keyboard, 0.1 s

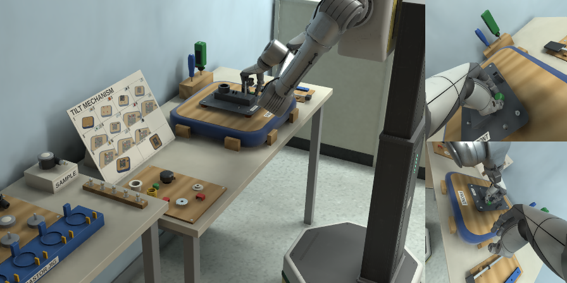R 349 936 2392, -1 100 0, -98 -1 -20, 26, tips 15 29 134, 26 71 135, 6 72 135, -11 43 71. L 158 1010 2293, 0 100 0, 83 0 -56, 7, tips 16 -34 134, 17 -66 135, 7 -49 68, -11 -47 60. Base. Camera 1116, 0 48 88, 100 0 0

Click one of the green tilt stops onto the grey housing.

R> x1 L> f2 s1 x7
